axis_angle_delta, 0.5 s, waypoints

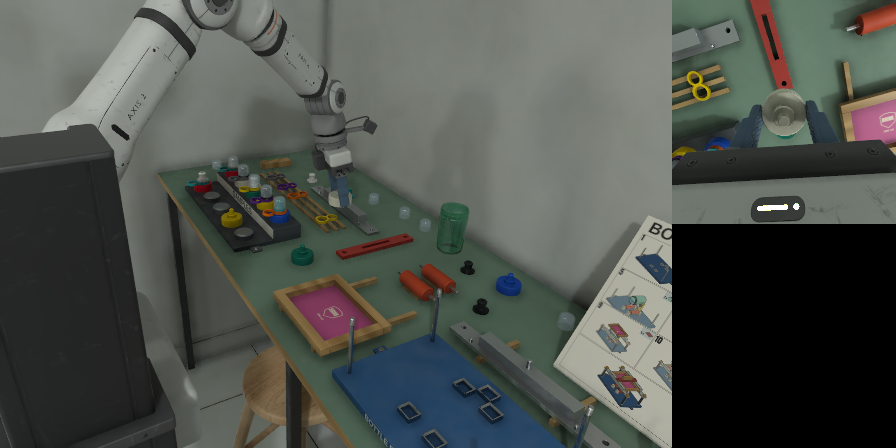R 267 -591 157, -5 -17 -98, -97 25 1, 50. Base. Camera -635 5 631, 75 -49 -45, -53 -85 3

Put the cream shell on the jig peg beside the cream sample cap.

position: 19.6 6.8 0.7; rotation: 0.02 -0.09 1.00 6.1; gripper: 4.7
base: 0.0 0.0 0.0
